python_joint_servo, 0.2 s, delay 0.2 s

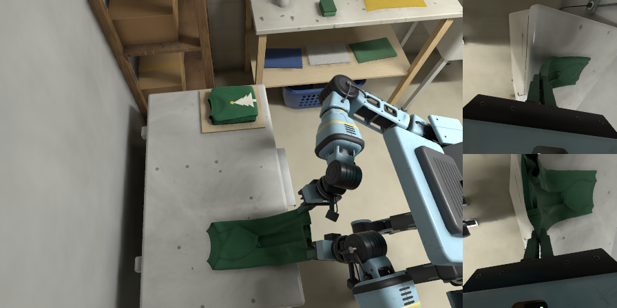R joints 145 31 -88 111 -90 85 -14, 516 -74 980, 38 12 -92, 92 7 39, 5. L joints 149 29 -92 111 92 -81 -12, 514 62 981, 39 -13 -91, 91 -6 40, 5. Torso joints 287. Base. Camera 742 225 1940, -2 -48 -88, -100 9 -3
right.servo_j([2.535, 0.536, -1.528, 1.938, -1.568, 1.488, -0.245])
right.gripper.move(0.005)
left.servo_j([2.606, 0.511, -1.605, 1.939, 1.600, -1.416, -0.209])
left.gripper.move(0.005)
torso.move(0.287)
base.move(0.000, 0.000, 0.000)

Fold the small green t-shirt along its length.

right.servo_j([2.549, 0.496, -1.484, 1.782, -1.409, 1.571, -0.347])
right.gripper.move(0.003)
left.servo_j([2.618, 0.473, -1.564, 1.782, 1.767, -1.506, -0.324])
left.gripper.move(0.003)
